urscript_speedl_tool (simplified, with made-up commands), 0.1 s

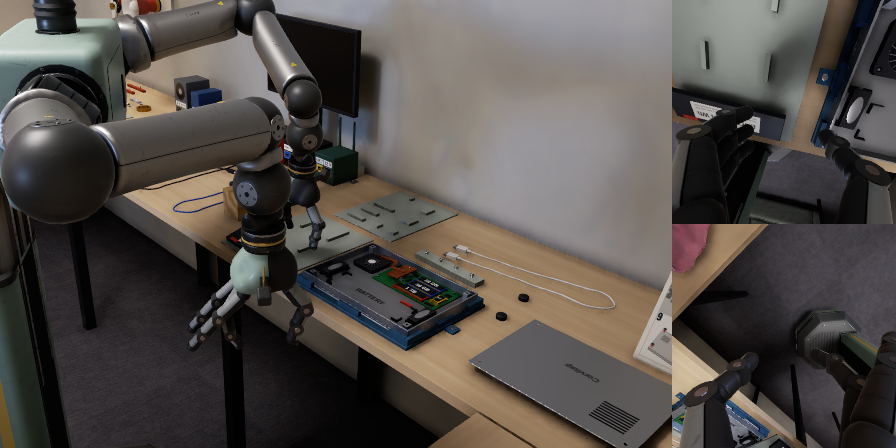R -88 572 841, 0 100 -1, -99 0 -17, 59, tips 0 -39 145, 23 102 129, 0 38 146, -23 103 129. L -70 668 1382, -7 99 8, 75 11 -65, 75, tips 0 50 145, 23 -43 146, 0 -43 147, -23 -43 146. Base. Camera 1532, 1 42 91, 100 -2 0

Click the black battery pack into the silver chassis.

right: speedl(in_tool([0.000, 0.000, 0.000, 0.00, 0.00, 0.00]), a=5)
right: rq_move(132)
right: set_thumb([0.000, 0.000, 0.000])
right: set_index([0.000, 0.000, 0.000])
right: set_middle([0.000, 0.000, 0.000])
right: set_ring([0.000, 0.000, 0.000])
left: speedl(in_tool([-0.038, -0.092, 0.016, 0.04, 0.18, 1.43]), a=5)
left: rq_move(124)
left: set_thumb([0.000, -0.046, 0.002])
left: set_index([0.000, 0.072, 0.000])
left: set_middle([0.000, 0.065, 0.000])
left: set_ring([0.000, 0.065, 0.000])
set_base([0.000, 0.000, 0.00])
